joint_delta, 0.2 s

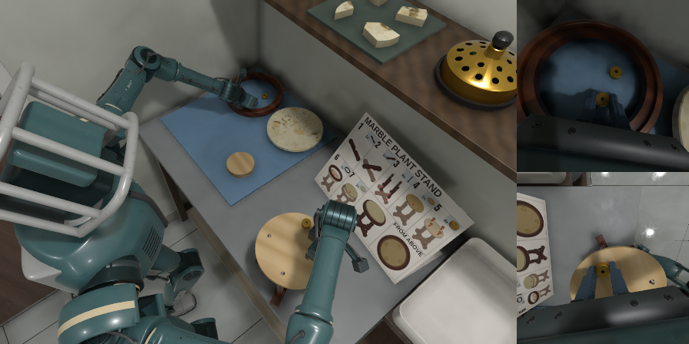R joints 106 37 -102 91 -77 88 110, 497 -173 230, -1 -1 -100, -84 -54 1, 24. L joints 87 65 -125 74 47 -31 -98, 551 576 25, 54 37 -76, 57 -82 1, 22. Torso joints 403. Base. Camera 257 -426 1073, 17 53 -83, 95 -31 -1

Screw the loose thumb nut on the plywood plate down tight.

R509495485495510495806495 L500500500500500500500478 B500500500
